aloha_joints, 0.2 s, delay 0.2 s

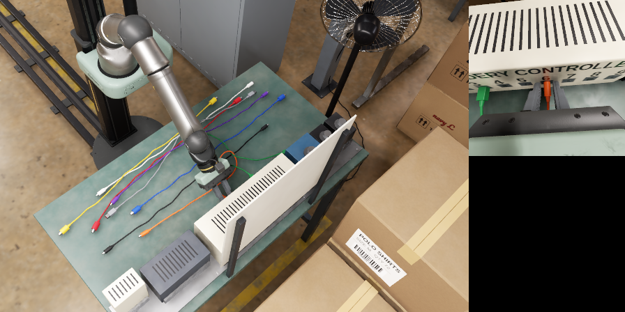R joints 16 43 11 92 -1 4 -10, 751 -87 959, 67 0 -74, 0 -100 0, 22. Torso joints 542. Camera 1180 -584 2336, -33 39 -86, 68 73 7
[0.285, 0.745, 0.189, 1.606, -0.018, 0.070, -0.174, 0.20, 0.542]

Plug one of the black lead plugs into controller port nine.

[0.295, 0.713, 0.196, 1.638, -0.018, 0.065, -0.175, 0.20, 0.542]
